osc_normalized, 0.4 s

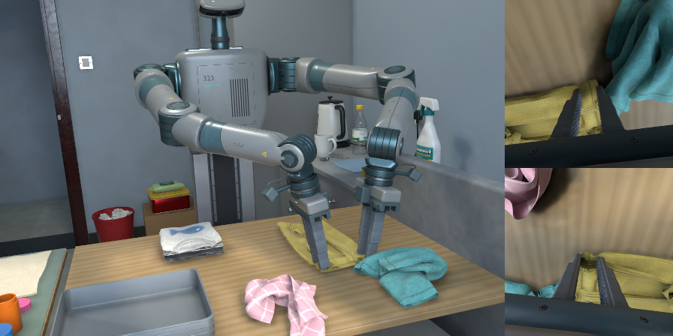R 736 95 22, -1 19 -98, -100 -5 0, 28. L 730 212 22, 1 -17 -99, 100 5 0, 26. Base. Camera 1679 -246 478, -95 20 -23, 21 98 -5

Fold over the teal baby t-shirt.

[0.001, 0.006, -0.019, 0.000, 0.000, 0.000, 0.57, 0.001, -0.002, -0.024, 0.000, 0.000, 0.000, 0.59, 0.000, 0.000, 0.000]
